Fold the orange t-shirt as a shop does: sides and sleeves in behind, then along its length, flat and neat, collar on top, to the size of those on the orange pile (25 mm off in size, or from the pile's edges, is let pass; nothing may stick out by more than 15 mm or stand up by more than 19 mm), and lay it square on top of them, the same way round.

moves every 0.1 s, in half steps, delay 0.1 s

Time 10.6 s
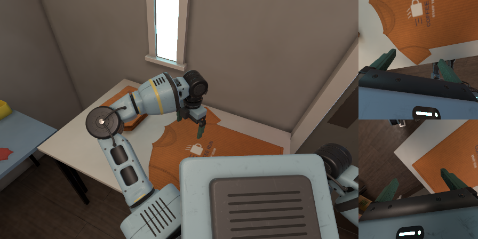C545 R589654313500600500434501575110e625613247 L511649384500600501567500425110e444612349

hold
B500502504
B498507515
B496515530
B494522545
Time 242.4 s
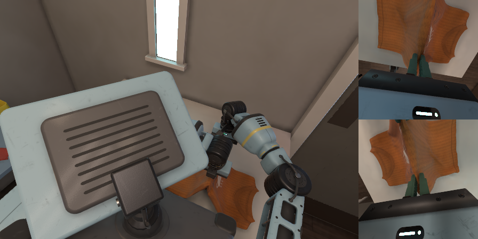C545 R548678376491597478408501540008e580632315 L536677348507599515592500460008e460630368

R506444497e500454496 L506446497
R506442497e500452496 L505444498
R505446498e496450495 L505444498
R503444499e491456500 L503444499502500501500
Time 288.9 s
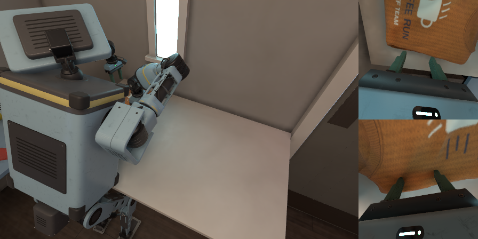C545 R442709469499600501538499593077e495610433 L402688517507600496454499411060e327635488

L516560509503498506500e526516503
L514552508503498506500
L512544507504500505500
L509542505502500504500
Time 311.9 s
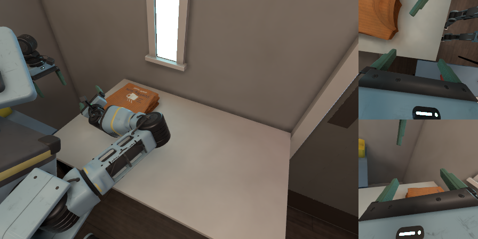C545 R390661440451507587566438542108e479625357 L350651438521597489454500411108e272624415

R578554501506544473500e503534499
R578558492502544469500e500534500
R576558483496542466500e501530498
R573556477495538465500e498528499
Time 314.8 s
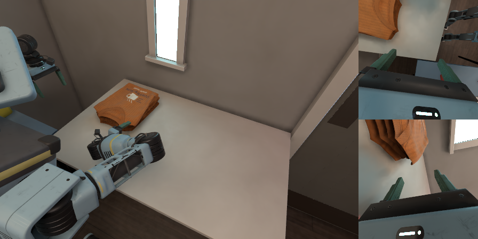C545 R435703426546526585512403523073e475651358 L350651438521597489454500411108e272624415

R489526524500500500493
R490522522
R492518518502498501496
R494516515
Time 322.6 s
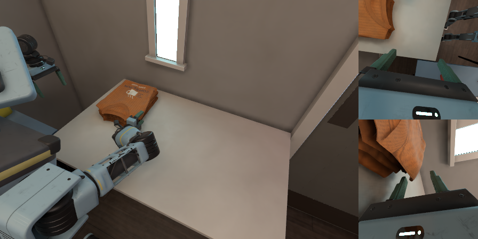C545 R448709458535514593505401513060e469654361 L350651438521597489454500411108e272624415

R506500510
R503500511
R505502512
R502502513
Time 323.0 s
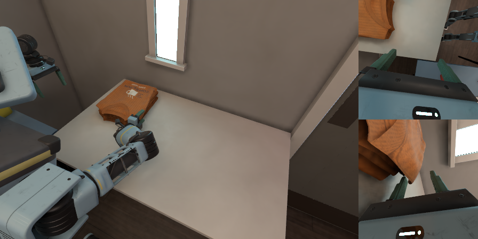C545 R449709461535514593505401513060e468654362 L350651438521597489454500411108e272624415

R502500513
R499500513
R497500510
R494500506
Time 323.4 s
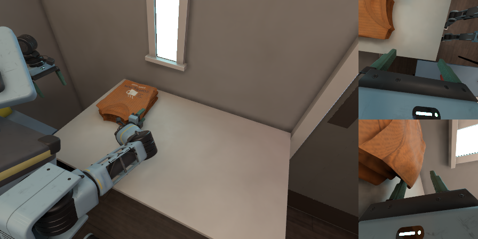C545 R449709464535514593505401513060e466654363 L350651438521597489454500411108e272624415

R494500503
R494500503
R494500503
R494500503
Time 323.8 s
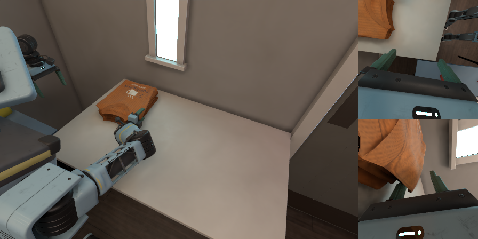C545 R448709465535514593505401513060e465655363 L350651438521597489454500411108e272624415

hold
hold
hold
R497502501499500502492
R497504501499502502482
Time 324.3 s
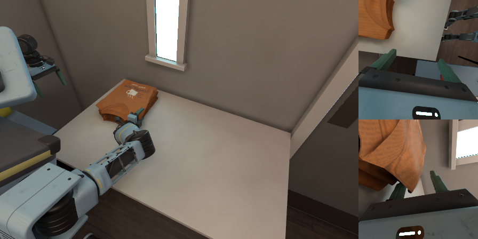C545 R447709465535514593505401513060e464655363 L350651438521597489454500411108e272624415

R499504502
R499504502500500500490
R500506500
R500504500
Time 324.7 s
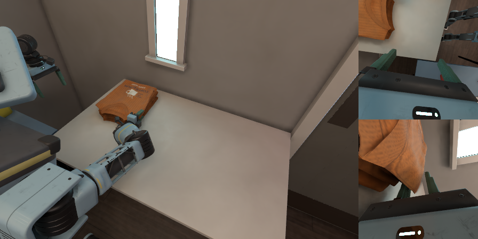C545 R447710465535515593505401514032e464655364 L350651438521597489454500411108e272624415

hold
hold
R502500501500500500490
hold
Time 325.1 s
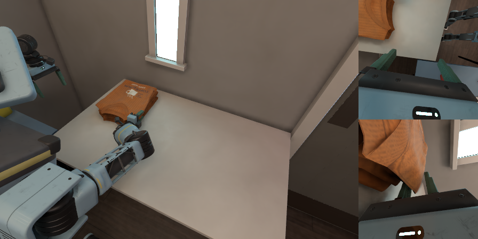C545 R447710465535515593505401514032e464656364 L350651438521597489454500411108e272624415

hold
hold
R500500500500500500490
hold
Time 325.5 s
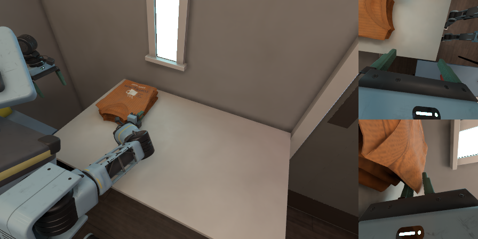C545 R447710465535515593505401514015e464656364 L350651438521597489454500411108e272624415

hold
hold
R500500500500500500495
hold
hold
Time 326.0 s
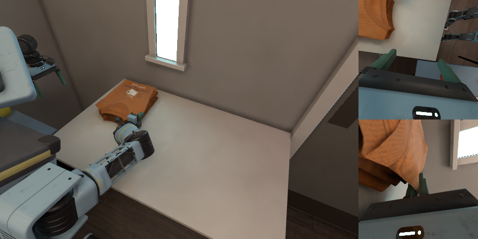C545 R447710465535515593505401514006e464656364 L350651438521597489454500411108e272624415

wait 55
R500498500501502503500
R500496500503502506500
R498494499504502509500e501494503
R500490500505502512500
R499490502506502517500
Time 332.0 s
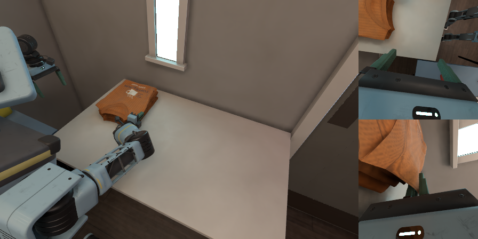C545 R447710465535515592510401512006e464655364 L350651438521597489454500411108e272624415

R500494500509504521500
R498494499509504524500
R497494501509504524500
R499494502512504528500
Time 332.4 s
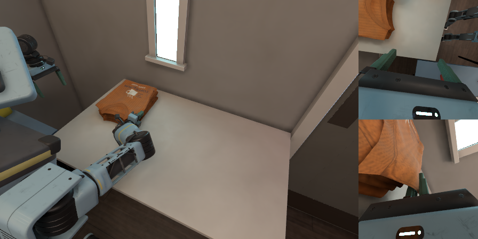C545 R447708465536515592525403506006e465656363 L350651438521597489454500411108e272624415

R500496500513504530500
R500496500512504532500
R497496501512506532500
R497496501514506531500
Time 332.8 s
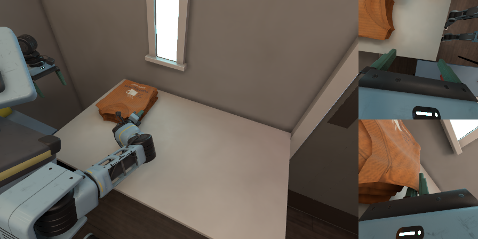C545 R447707466535515592546411497006e466658361 L350651438521597489454500411108e272624415

R498496499514504531500
R500496500512504532500
R500498500512504532500
R500498500513506530500
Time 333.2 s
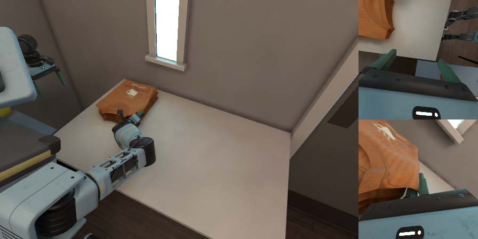C545 R446706466535515592566426487006e467661360 L350651438521597489454500411108e272624415

R497496501513506530500
R497496501513504533500
R497496501513504533500
R497498501513506530500e499508497
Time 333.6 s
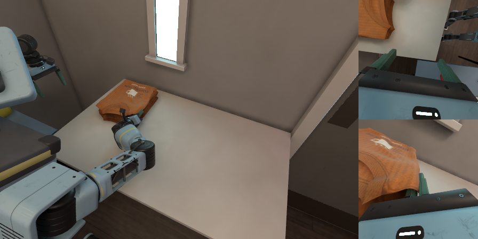C545 R446705466535515592581445478006e467664358 L350651438521597489454500411108e272624415

R497498501513506530500
R497496501513504533500
R497496501513504533500
R497498501513506530500
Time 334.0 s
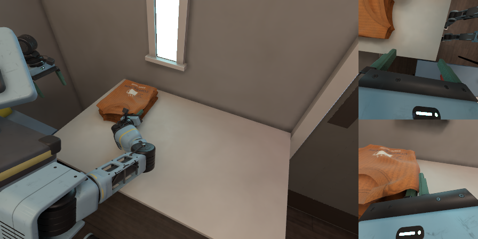C545 R445704466535515592590469470006e467667357 L350651438521597489454500411108e272624415

R497498501513506530500
R497498501510504527500
R497500501507502520500
R499498502506502513500
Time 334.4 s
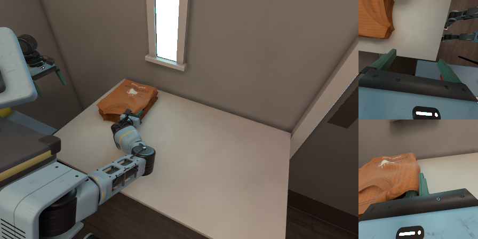C545 R444704466536515592593492465006e466670356 L350651438521597489454500411108e272624415

R500500500504502509500
hold
hold
hold
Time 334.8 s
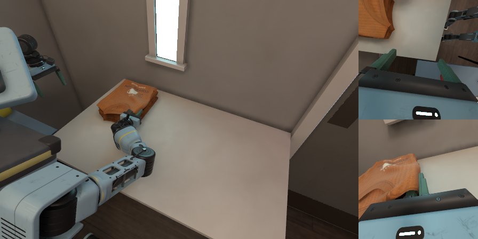C545 R444704466536515592593500464006e466671355 L350651438521597489454500411108e272624415

R497500501501500503500
R497500501503500506500
R496500500506502510500
R496500500508506514500
R494500499510508519500
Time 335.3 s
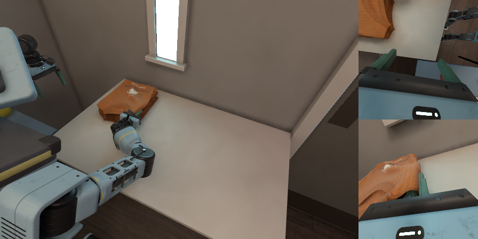C545 R444704466536514592593507463006e465672355 L350651438521597489454500411108e272624415

R496500500512508523500
R496500500514508524500
R493500501515508527500e486508501
R493502501513506526500
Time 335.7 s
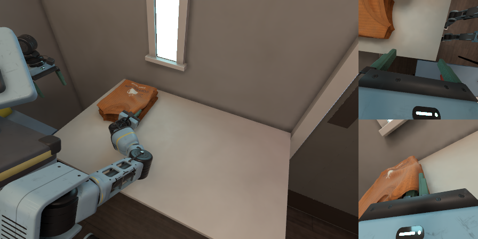C545 R442704467539512591587526459006e462675355 L350651438521597489454500411108e272624415

R493500501514506524500
R493502501513506526500
R493500501515506527500
R493500501516506525500
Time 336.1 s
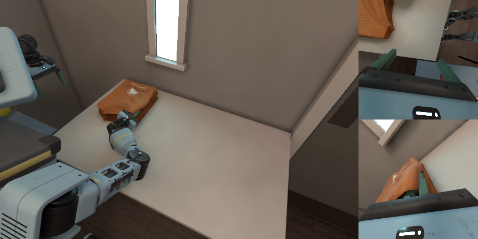C545 R441704467541511591578547459006e459677355 L350651438521597489454500411108e272624415

R493502501514506524500
R493500501514506524500
R493500501514504524500
R495500502513504526500
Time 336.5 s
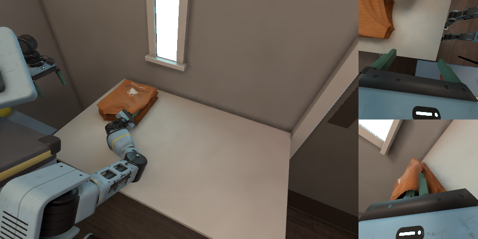C545 R439704467543509590566565462005e456680354 L350651438521597489454500411108e272624415

R496502500513504526500
R494500499515504527500
R493500501515504527500
R493502501513504526500
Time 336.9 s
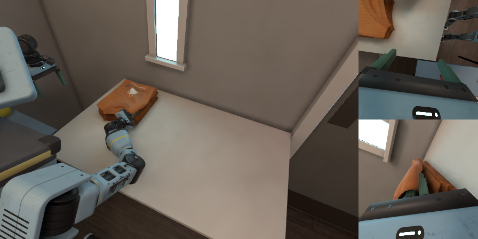C545 R438704467544509589550580467005e454682354 L350651438521597489454500411108e272624415

R496502500514504524500
R497500501514506524500
R496500500513504526500e490504501
R496502500513504526500
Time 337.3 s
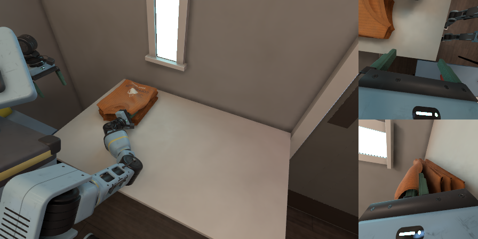C545 R437705467545509589532591475005e451684353 L350651438521597489454500411108e272624415

R496502500513504526500
R496502500516504525500
R496498500516504525500
R496502500512502523500
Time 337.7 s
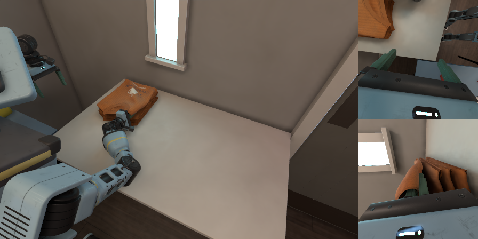C545 R436705467546508588513598484005e448686353 L350651438521597489454500411108e272624415

R497500501510502519500
R500502500507502516500
R497500501507502511500
R499500502505502507500
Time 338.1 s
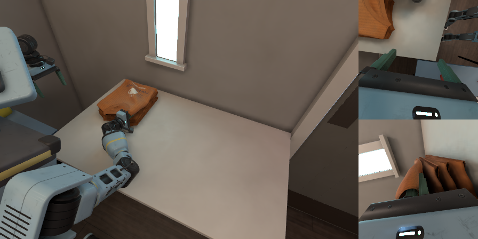C545 R436705467546509588499600491005e447687352 L350651438521597489454500411108e272624415

hold
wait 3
R498500499502500501500
hold
R499502497
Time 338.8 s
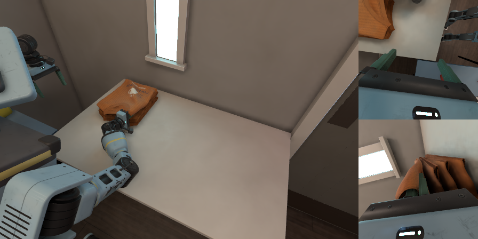C545 R435705468546508588496600492005e446687352 L350651438521597489454500411108e272624415

R500504496
R500506496
R500506496502502501500
R500506496
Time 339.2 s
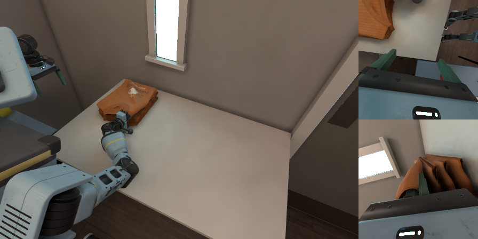C545 R435706467546508588496600493005e446688352 L350651438521597489454500411108e272624415

R498506495
R499502497501500498500
R500502496
R499502497503500499500
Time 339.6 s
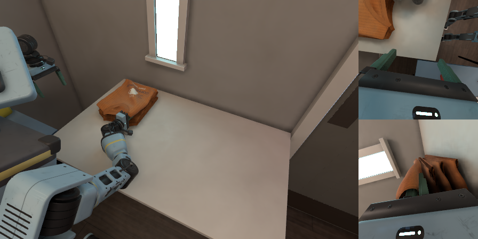C545 R435707466547508588496600493005e446688351 L350651438521597489454500411108e272624415

R499502497
hold
hold
hold
hold
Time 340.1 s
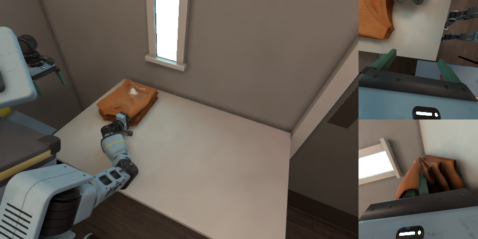C545 R435707466547506588497600494005e446689351 L350651438521597489454500411108e272624415

R500498500500500500504
R503496499497500501510
R503496499
R502496501
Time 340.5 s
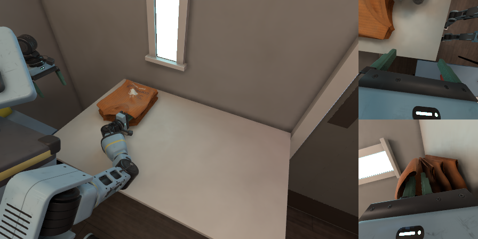C545 R435707466547508588496600493015e446689351 L350651437521597489454500411108e272624415

R500496500
R500496500
hold
R500498500
R498498499
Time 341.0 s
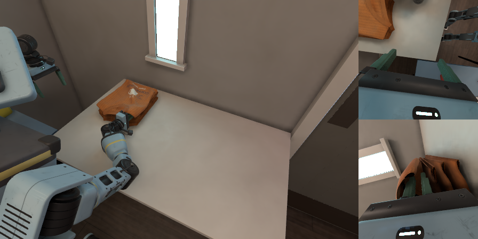C545 R435706466547508588496600493015e446689351 L350651438521597489454500411108e272624415

R498500496
R497500494
R496500491
R496500491e509500496
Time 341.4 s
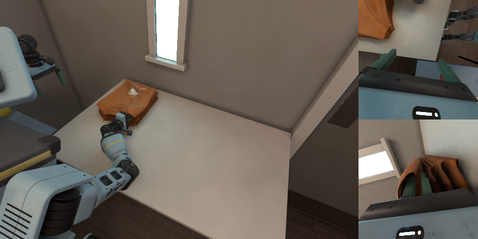C545 R435706465547508588496600493015e447689350 L350651438521597489454500411108e272624415

R494500490
R494500487
R492502486
R492500486
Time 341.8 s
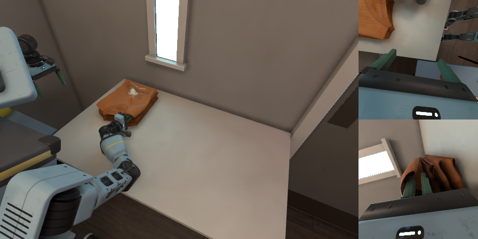C545 R433706462547508588496600493015e448690349 L350651438521597489454500411108e272624415

R492500486
R494500487
R494500490
R495500493
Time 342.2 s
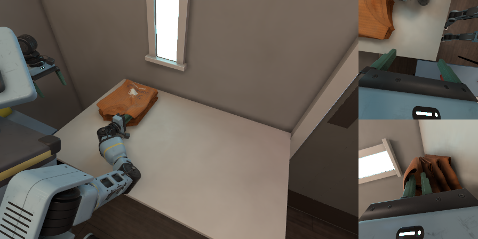C545 R432706459547508588496600493015e449691347 L350651438521597489454500411108e272624415

R497500494
R498500496
hold
hold
hold
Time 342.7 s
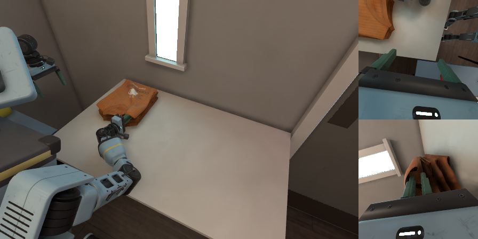C545 R431706458547508588496600493015e449692347 L350651438521597489454500411108e272624415

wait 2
R499500497
R497500494
R495502488501498498500
R495502488
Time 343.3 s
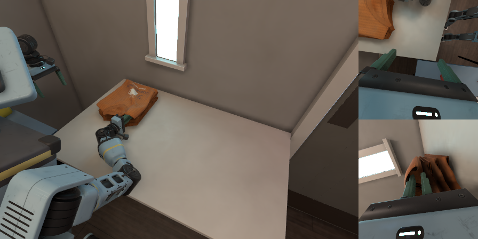C545 R431706457546508588496600493015e449692346 L350651438521597489454500411108e272624415

R495502485
R493500484
R494502483
R495500481
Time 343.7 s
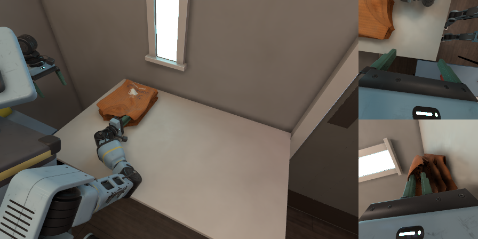C545 R429706454546507589497600494015e450693344 L350651438521597489454500411108e272624415

R500502479
R503500479500500500497
R507502479
R510502483
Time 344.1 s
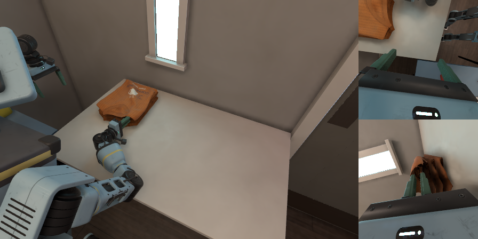C545 R429706449546507589497600494012e452695341 L350651438521597489454500411108e272624415

R511500485502498501500
R514498487503496499500e528496488
R514500487501494498500
R515500490500494500500
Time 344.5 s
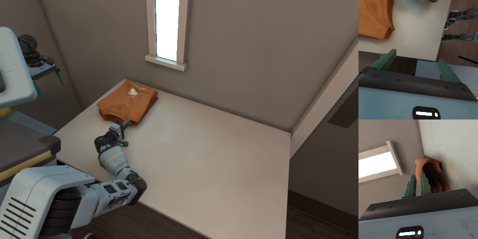C545 R432707446544506590497600494012e456695338 L350651438521597489454500411108e272624415

R512500491
R513500494500496500500
R512500495
R509500496500498500500
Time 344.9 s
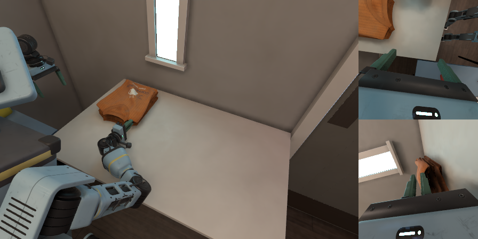C545 R435707444541507591497600494012e461695335 L350651438521597489454500411108e272624415

hold
hold
hold
R500496500496498495503
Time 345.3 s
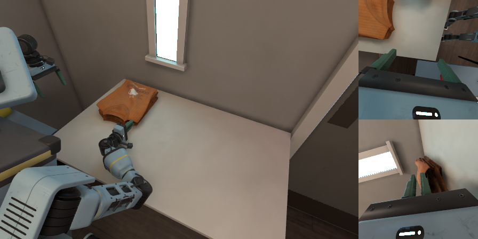C545 R436707444540507591497600494012e462695334 L350651438521597489454500411108e272624415

R501494498493498492507
R501490498491498488500
R499488497488496484506
R500484496484496479500
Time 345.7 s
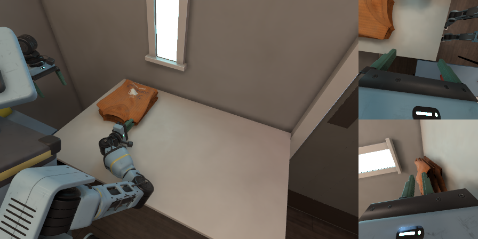C545 R436705443539509592505599489025e464694334 L350651438521597489454500411108e272624415

R503484495482496476506
R502482497482494476500
R500482496482494478506
R500482496482496478500
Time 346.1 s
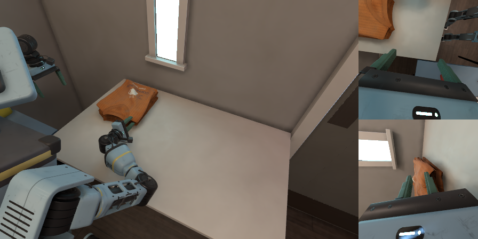C545 R436701442538514592523594476037e467690335 L350651438521597489454500411108e272624415

R502482497482496476506e520474514
R502482497482494476500
R502482497481494477504
R501484494484496479500
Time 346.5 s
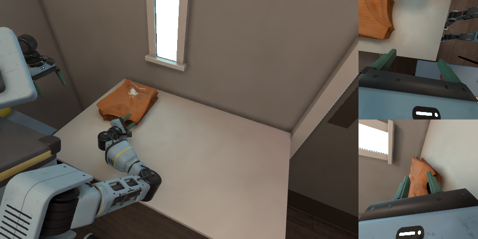C545 R436698441537520591540585465047e471685338 L350651438521597489454500411108e272624415

R502486497488496481500
R501490498489498487500
R501492498492498491500
R499496497
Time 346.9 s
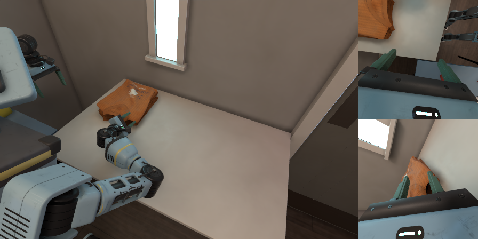C545 R437695441538524589551575459047e474681340 L350651438521597489454500411108e272624415

R500498500498500499503
hold
hold
hold
